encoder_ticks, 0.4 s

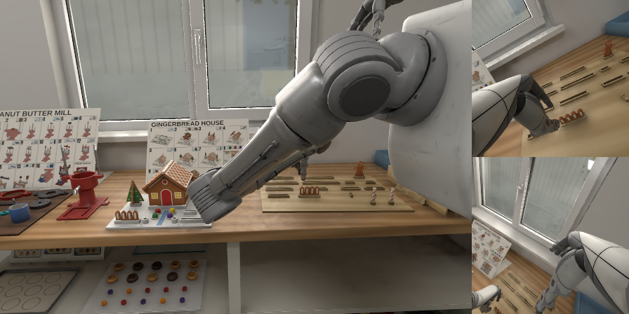R joints 97 57 -41 109 -103 93 -106, 539 -55 1395, 17 28 -94, 98 4 19, 104, tips 9 -10 133, 25 112 135, 7 113 135, -11 113 131. L joints 30 38 -47 128 19 -85 66, 565 108 951, 2 -17 -99, -99 10 -4, 15, tips 15 -29 134, 17 -73 135, 6 -47 80, -11 -43 71. Torso joints 788. Base. Camera -308 477 1281, 95 -15 -27, -16 -99 -2
3157,2701,1580,3289,878,3108,841,104,9,-10,133,25,112,135,7,113,135,-11,113,131,2390,2477,1514,3504,2266,1079,2794,15,15,-29,134,17,-73,135,6,-47,80,-11,-43,71,788,0,0,2048

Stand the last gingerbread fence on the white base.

3155,2701,1581,3291,877,3107,841,104,9,-10,133,25,112,135,7,113,135,-11,113,131,2382,2451,1480,3464,2225,1113,2804,15,15,-28,134,16,-72,135,6,-47,80,-11,-43,71,789,0,0,2048
